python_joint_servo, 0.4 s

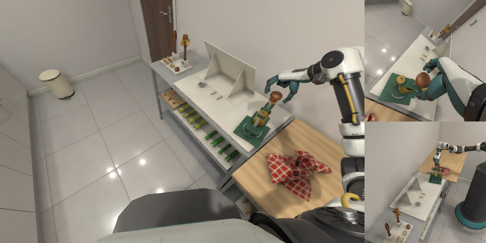R joints 28 59 95 77 -86 -23, 485 -462 292, 0 0 -100, 85 52 0, 65, tips 15 7 124, 24 86 125, 6 87 125, -10 40 66, -21 39 59. Torso joints 410. Base. Camera 70 -14 705, 60 -6 -79, -10 -99 0
arm.servo_j([0.486, 1.028, 1.664, 1.340, -1.499, -0.396])
arm.gripper.move(0.065)
arm.move_thumb(0.015, 0.007, 0.124)
arm.move_index(0.024, 0.086, 0.125)
arm.move_middle(0.006, 0.087, 0.125)
arm.move_ring(-0.010, 0.040, 0.066)
arm.move_little(-0.021, 0.039, 0.059)
torso.move(0.410)
base.move(0.000, 0.000, 0.000)

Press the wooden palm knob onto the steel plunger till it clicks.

arm.servo_j([0.531, 1.031, 1.668, 1.345, -1.543, -0.378])
arm.gripper.move(0.064)
arm.move_little(-0.021, 0.039, 0.060)
